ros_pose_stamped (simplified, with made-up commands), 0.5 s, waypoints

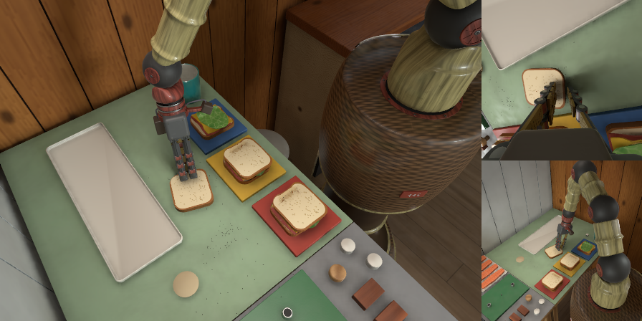R 98 -568 29, 27 7 -96, -93 -25 -28, 25. Base. Camera 616 -441 759, -59 2 -80, 4 100 0
pose: {position: {x: 0.0981, y: -0.5675, z: 0.0290}, orientation: {x: -0.786, y: 0.602, z: -0.084, w: 0.111}}
gripper: {position: 0.0253}
base: {forward: 0.0000, left: 0.0000, turn_left: 0.000}

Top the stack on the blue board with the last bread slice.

pose: {position: {x: 0.0977, y: -0.5674, z: 0.0237}, orientation: {x: -0.787, y: 0.601, z: -0.087, w: 0.107}}
gripper: {position: 0.0067}
base: {forward: 0.0000, left: -0.0002, turn_left: 0.000}
